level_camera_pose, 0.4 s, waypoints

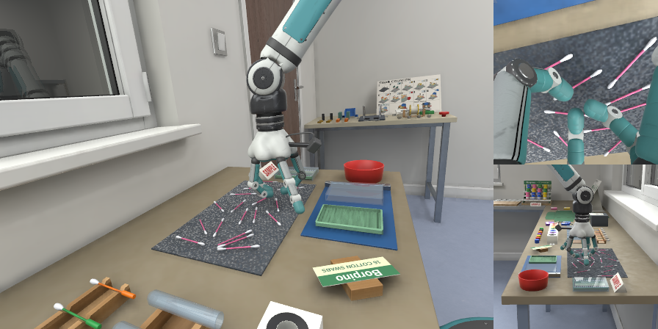R 44 218 540, 0 100 0, -100 0 5, 18, tips 0 -18 133, 113 -37 129, 10 14 133, -10 14 133, -113 -37 129. Base. Camera 246, -3 25 97, 99 11 0
R511555385500600500400500505018t500500500i500500500m500500500r500500500l500500500 B500500500

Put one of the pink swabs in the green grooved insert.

R511559385500600500400500505012t500504498i499500501m498497498r502497498l501500501
